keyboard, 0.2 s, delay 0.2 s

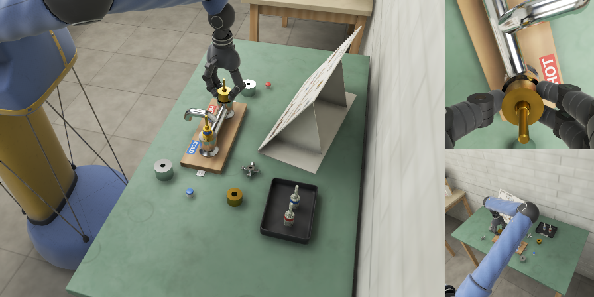R -20 781 1004, 1 100 0, -80 1 60, 32, tips 0 -27 176, 15 27 178, -15 29 178. Base. Camera 894, -3 72 69, 100 3 0

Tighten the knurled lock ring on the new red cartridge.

> a1 s1 e21 x15
